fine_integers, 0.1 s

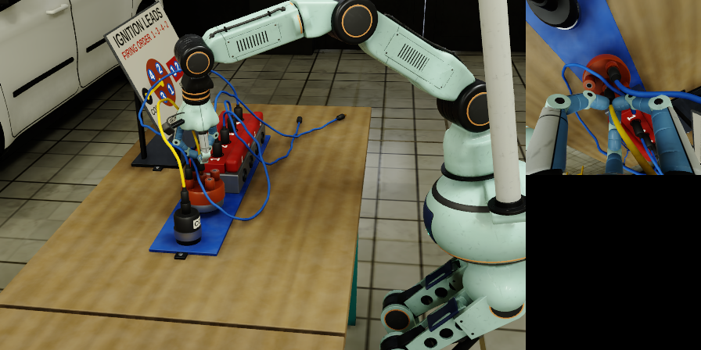R 571 220 141, 6 -14 -99, 49 -86 15, 4, tips 0 -15 132, 8 3 133, -4 5 133. Base. Camera 155 1640 770, 17 -89 -42, -98 -17 -3
57140,21953,14093,28881,7635,303,396,0,-1499,13195,791,279,13279,-410,513,13273,0,0,0

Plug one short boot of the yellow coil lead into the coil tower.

57148,21806,13803,28897,7607,216,138,0,-398,12490,-892,-530,11832,1047,-565,11778,1,-5,0
